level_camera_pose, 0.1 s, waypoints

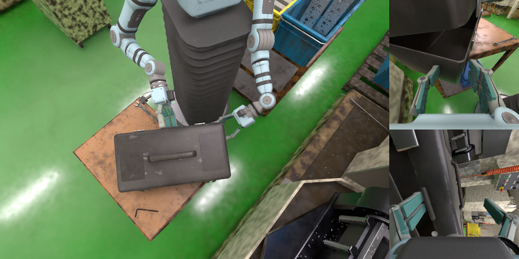R -89 682 258, 22 28 -94, -15 -94 -31, 120. L 127 818 295, -77 51 -39, -45 0 89, 64. Camera 1670, 1 94 35, 100 -1 0
R478670314522528406485406469120 L532705324423551461455500589064

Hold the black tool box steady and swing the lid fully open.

R478670313530529409486407466120 L532705324423551462456500590064
